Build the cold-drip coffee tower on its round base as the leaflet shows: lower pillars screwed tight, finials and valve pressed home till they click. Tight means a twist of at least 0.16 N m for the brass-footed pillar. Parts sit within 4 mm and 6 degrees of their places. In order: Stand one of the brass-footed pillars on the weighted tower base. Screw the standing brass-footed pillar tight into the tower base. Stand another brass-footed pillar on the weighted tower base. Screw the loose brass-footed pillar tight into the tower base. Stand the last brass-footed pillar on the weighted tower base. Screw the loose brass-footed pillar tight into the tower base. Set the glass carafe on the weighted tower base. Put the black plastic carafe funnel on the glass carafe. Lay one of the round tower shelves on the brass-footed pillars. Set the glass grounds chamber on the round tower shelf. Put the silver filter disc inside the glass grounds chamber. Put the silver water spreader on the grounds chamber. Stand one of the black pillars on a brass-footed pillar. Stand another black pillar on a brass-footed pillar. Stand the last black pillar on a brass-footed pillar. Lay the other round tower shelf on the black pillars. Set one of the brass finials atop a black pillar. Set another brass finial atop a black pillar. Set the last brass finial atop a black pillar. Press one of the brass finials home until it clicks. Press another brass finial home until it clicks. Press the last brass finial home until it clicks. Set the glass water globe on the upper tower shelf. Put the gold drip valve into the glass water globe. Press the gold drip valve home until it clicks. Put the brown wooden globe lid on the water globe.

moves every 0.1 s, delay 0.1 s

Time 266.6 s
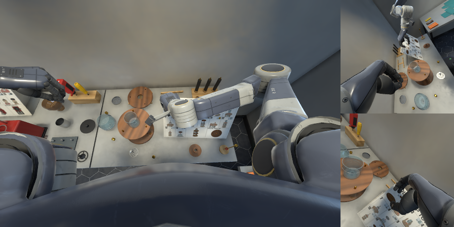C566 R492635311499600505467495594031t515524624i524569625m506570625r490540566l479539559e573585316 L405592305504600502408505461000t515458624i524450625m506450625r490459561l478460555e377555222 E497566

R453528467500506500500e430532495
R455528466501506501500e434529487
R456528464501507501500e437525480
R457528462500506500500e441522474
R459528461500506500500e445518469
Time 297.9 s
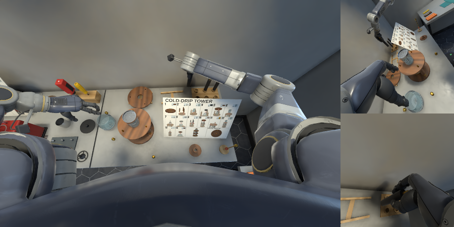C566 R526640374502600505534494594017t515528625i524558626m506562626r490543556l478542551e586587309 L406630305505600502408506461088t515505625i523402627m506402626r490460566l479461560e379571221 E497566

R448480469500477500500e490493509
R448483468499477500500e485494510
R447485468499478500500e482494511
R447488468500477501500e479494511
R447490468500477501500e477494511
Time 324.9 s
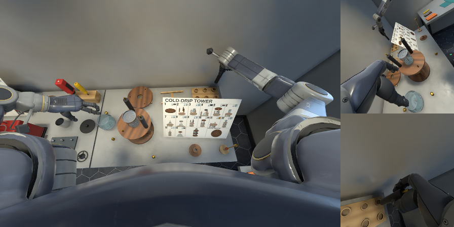C566 R578643386503600505560494580018t515530624i524562625m506563625r490542556l478542551e606580297 L406629305505600502408506461087t515505625i523403627m506402626r490460566l479461560e379571221 E497566

R461459475500488500500e507484500
R459463473499488500500e504486502
R456468472499487501500e500488505
R453471471499486501500e497489508
R452474470499486500500e494490511
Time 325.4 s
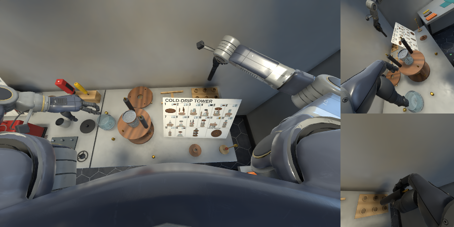C566 R557623372502600506540494591018t515530624i524562625m506563625r490543556l478542551e608573298 L406629305505600502408506461087t515505625i523403627m506402626r490460566l479461560e379571221 E497566

R451477469500485500500e491491513
R450479469500485500500e487492516
R450482468499485501500e483494518
R450484468499485501500e479494520
R450486468500485500500e475494522
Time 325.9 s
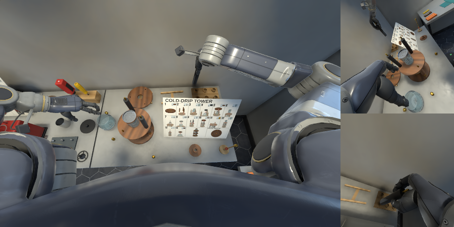C566 R530612355500600506514494599018t515530624i524562625m506563625r490543556l478542551e601569307 L406630305505600502408506461087t515505625i523402627m506402626r490460566l479461560e379571221 E497566

R450488468500485500500e470494523
R450490467499485500500e467494523
R450491467500485500500e464495522
R450493467500484500500e459498519
R450495467500484501500e457498516
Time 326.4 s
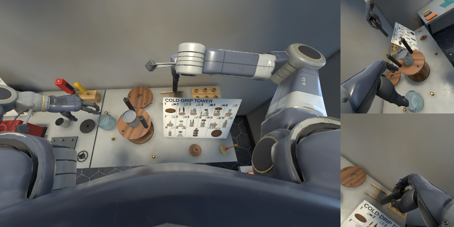C566 R505606340500600506488494599018t515530624i524562625m506563625r490543556l478542551e586566317 L406629305505600502408506461088t515505625i523402627m506402626r490460566l479461560e379571221 E497566

R450497467500485501500e454497514
R450498467500485500500t502511497e452496512
R449499468500484500500e452499508
R449502467499484501500e454502504
R450505467499485501500e455502501
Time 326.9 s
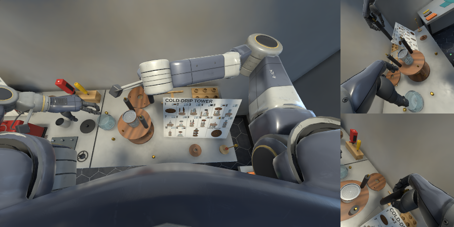C566 R476605322499600506460494591018t515530624i524562625m506563625r490543556l478542551e561565324 L406630305505600502408506461088t515505625i523402627m506402626r490460566l479461560e379571221 E497566

R451507467500485501500e455500498
R451509467501485501500e454501494
R453513469500485500500e458507491
R456519471500486500500e462508489
R464523476500489501500
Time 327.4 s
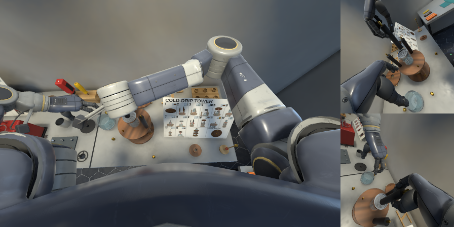C566 R446611303498600504433495575018t516530624i524562625m506563625r490543556l478542551e532567321 L406629305505600502408506461088t515505625i523402627m506402626r490460566l479461560e380571221 E497566

R475526483500492501500
R487532491500495501500
R496538496e499518495
R501537499e501516496
R502529499
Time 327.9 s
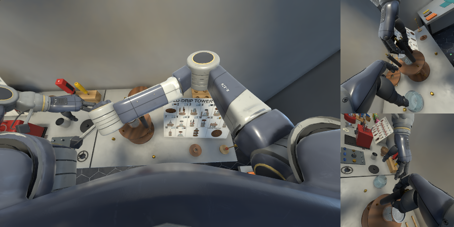C566 R436629297497600504426495567018t516530624i524562625m506563625r490543556l478542551e527575317 L406630305505600502408506462088t515505625i523402627m506402626r490460566l479461560e380571221 E497566

R502518499 Li500497499
R501507499
hold
hold
hold
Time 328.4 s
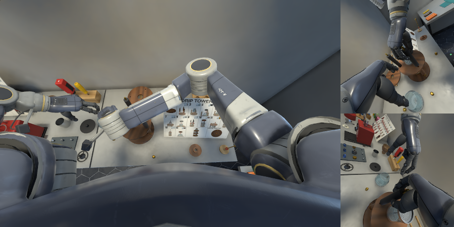C566 R436635297496600504426495567018t516530624i524562625m506563625r490543556l478542551e527578316 L406629305505600502408506461088t515505625i523402627m506402626r490460566l479461560e380571221 E497566

R502500499
R502502499501500501500
R502504499
R501505499
R501505499
R501505499
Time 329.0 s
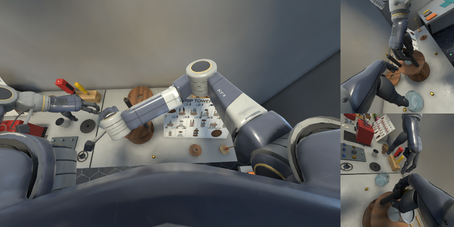C566 R436638297495600504426494567018t516530624i524562625m506563625r490543556l478542551e527580316 L406629305505600502408506461088t515505625i523402627m506402626r490460566l479461560e380571221 E497566

R501504499
R501502499
hold
hold
R501503499
R501506499
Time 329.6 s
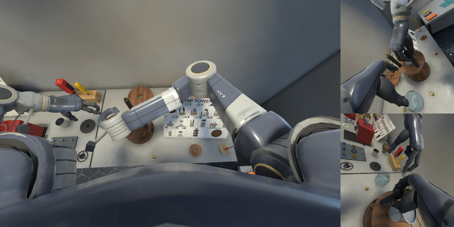C566 R436639297495600504426494567018t516530624i524562625m506563625r490543556l478542551e527581315 L406629305505600502408506461088t515505625i523402627m506402626r490460566l479461560e380571221 E497566

R502507499
R502505499
hold
R501500499
hold
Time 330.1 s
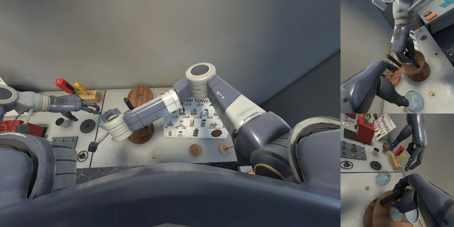C566 R436642297495600504426494567018t516530624i524562625m506563625r490543556l478542551e528582315 L406629305505600502408506461088t515505625i523401627m506402626r490460566l479461560e380571221 E497566

hold
Rt500506499i499497499m500497499
Rt500499500i500499500m500499500
Rt500498500i500502500m500502500
Rt500498500i500503500m500503500
Rt500497500i500504500m500505500
Rt500493500i500508500m500508500r500499502l500499501
Rt500491500i500510500m500509500r500497503l501497503
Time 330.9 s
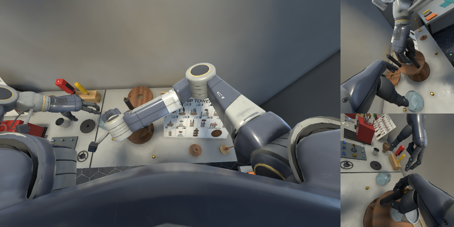C566 R436642297496600504426494567026t515526625i524566625m506567625r490543556l478542551e528582315 L406629305505600502408506461088t515505625i523401626m506402626r490460566l479461560e380571221 E497566

Rm500507500r500499505l500499504
Rr500499504l501498505
Rr500501505l501499506
Rr500499505
Rr500499504l500500503
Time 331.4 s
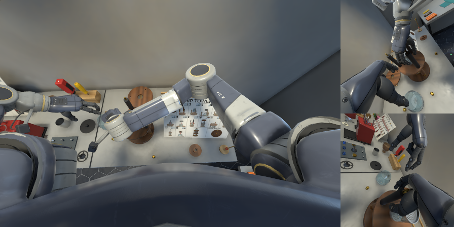C566 R436642297495600504426494567042t515518625i524575625m506575625r490541563l479539558e528582315 L406629305505600502408506461088t515505625i523401626m506402626r490460566l479461560e380571221 E497566

hold
Rr500500501
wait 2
R501490499e497491502
R501479499
R501468499
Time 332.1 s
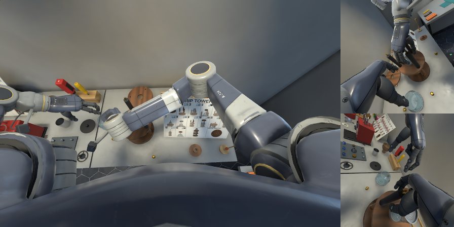C566 R436638297495600504426493567043t515518625i524575625m506575625r490540566l478539559e527579316 L406630305505600502408506461088t515505625i523401626m506402626r490460566l479461560e380571221 E497566

R502462499
R503465499e498482505
R506472500e501484505
R517479503e512489507
R530484506500501500500e525493510
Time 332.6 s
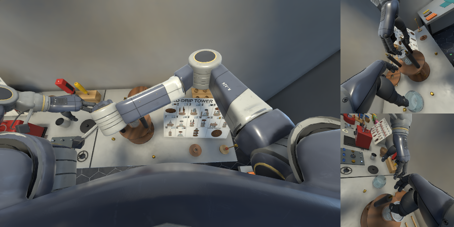C566 R440622298495600505426493567043t515518625i524575625m506575625r490540566l478539559e530571319 L406629305505600502408506461088t515505625i523401626m506402626r490460566l479461560e380571221 E497566

R544487509e539495512
R554488511e550495511
R559489512500501499500e557496508
R561490512e563496503
R561491512e567495496
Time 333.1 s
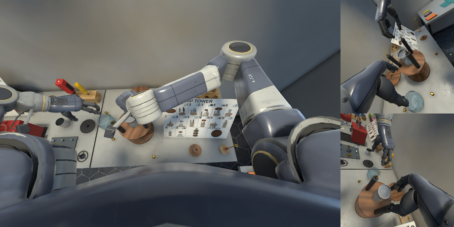C566 R464616304495600505427493568043t515518625i524575625m506575625r490540566l478539559e550569323 L406629305505600502408506461088t515505625i523401626m506402626r490460566l479461560e379571221 E497566

R561492512500501499500e570493489
R561492512e574493480
R561493512499501500500e577492468
R561493513e576489456
R562493513500501499500e573487445
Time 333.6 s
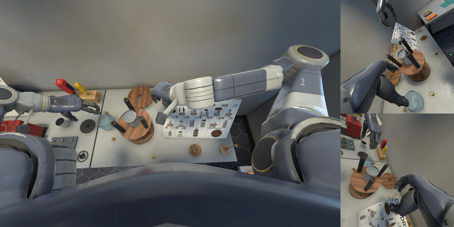C566 R497612311495600504428494569043t515518625i524575625m506575625r490540566l478539559e590566314 L406630305505600502408506461088t515505625i523401626m506402626r490460566l479461560e379571221 E497566

R562494513e565485434
R561494512500501500500e556484424
R561495512500502500500e546482419
R561495513e531482422
R562496514
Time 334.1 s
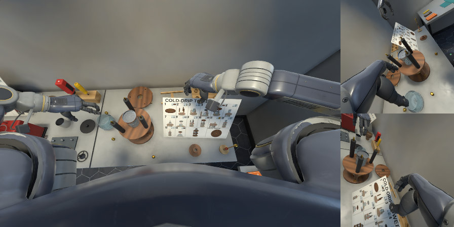C566 R533608319496600505430494571043t515518625i524575625m506575625r490540566l478539559e626556269 L405629305505600502408506461088t515505625i523401626m506402626r490460566l479461560e379571221 E497566

R562496514499501500500
R561497513
R561498513500501500500
R561498512e497510469
R560499512500501499500
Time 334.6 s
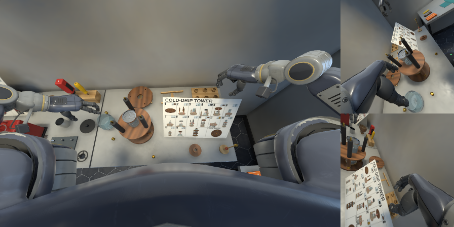C566 R566607327495600504431494573043t515518625i524575625m506575625r490540566l478539559e628559242 L405629305505600502408506461088t515505625i523401626m506402626r490460566l479461560e379571222 E497566

R554501511
R546503509e498510495
R534506506e499506498
R522507504e500504498
R511505501
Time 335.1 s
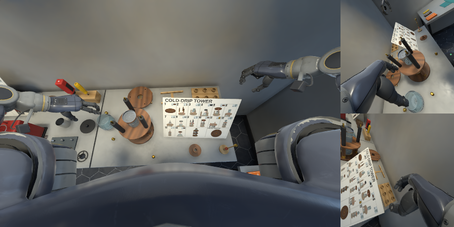C566 R588609332496600504432494573043t515518625i524575625m506575625r490540566l478539559e627564238 L405629305505600502408506461088t515505625i523401626m506402626r490460566l479461560e379571222 E497566

hold
hold
R499499499500501500500
R500499499
hold
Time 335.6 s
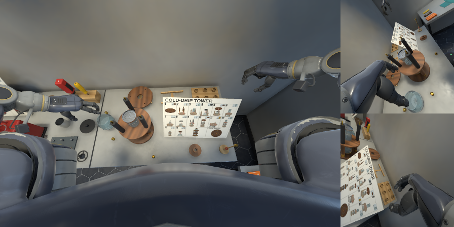C566 R589609332496600504432494574043t515518625i524575625m506575625r490540566l478539559e627564238 L405629305505600502408506461088t515505625i523401626m506402626r490460566l479461560e379571222 E497566

hold
R500499499e500502501 L500499499e500502500
Re501504501 Le499504500
hold
Re501506501 Le499506500
Re501508501 Le499507499
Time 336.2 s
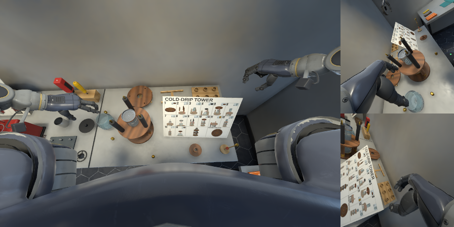C566 R589607332496600504432494574043t515518625i524575625m506575625r490540566l478539559e627562238 L405626305505600502408506462088t515505625i523401626m506402626r490460566l479461560e378570222 E497566

Re501509502 Le499509499
R500498499e501507502 L500498499e499508500
Re501508502 Le499508500
Re501508502 Le499508500
Re501508502 Le499508500
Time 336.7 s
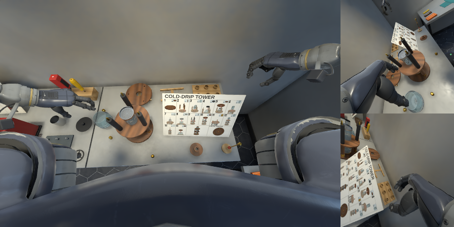C566 R589598332496600504432495573043t515518625i524575625m506575625r490540566l478539559e628559239 L405617305505600502408505462088t515505625i523401626m506402626r490460566l479461560e378566221 E497566

Re500507502 Le498507500
Re500509502 Le498509501
Re500511503 Le499512501
Re500509503 Le499511501
Re500509502 Le499510501
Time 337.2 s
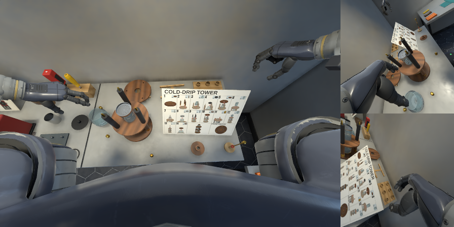C566 R589587332496600504432494574043t515518625i524575625m506575625r490540566l478539559e628553240 L405607305505600502408506461088t515505625i523401626m506402626r490460566l479461560e377561221 E497566

Re500510503 Le499510501
Re500509503 Le499508501
Re500508502 L500500499e499508501
Re499507502 Le499508501
Re499508503 Le500509502
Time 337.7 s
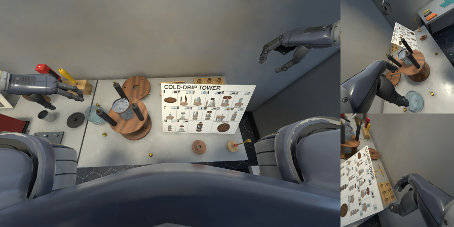C566 R589578332496600504432494574043t515518625i524575625m506575625r490540566l478539559e628549241 L406598305505600502408506462088t515505625i523401626m506402626r490460566l479461560e377556222 E497566

R500500499e499510503 L500500499e500510502
Re499508503 Le500508502
Re499506502 Le500506501
L500500499
R500501498
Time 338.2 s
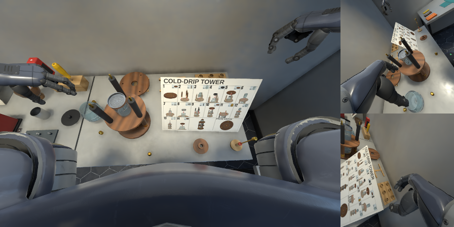C566 R589568332496600504432494574043t515518625i524575625m506575625r490540566l478539559e627542242 L405588305505600502408506461088t515505625i523401626m506402626r490460566l479461560e377550222 E497566

Re500503501 L500501499e500503501
Le500503499
hold
hold
R500500499
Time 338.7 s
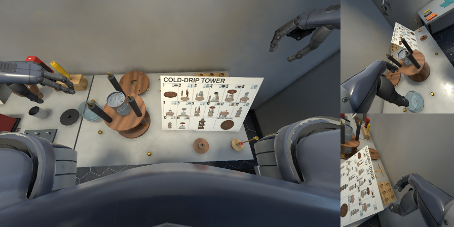C566 R589568332496600504432494574043t515518625i524575625m506575625r490540566l478539559e627542242 L405587305505600502408506461088t515505625i523401626m506402626r490460566l479461560e377550222 E497566

hold
L501500500i500496499
L505504505t500495501i500498500m500502500r500500499l500500499
L510510512t500501500m500499500r499500500l500501500
L517517522500500501500t500496501m500502500r500500499l500500499
L522523531t500503499i500501500m500498500r500500501l500500501
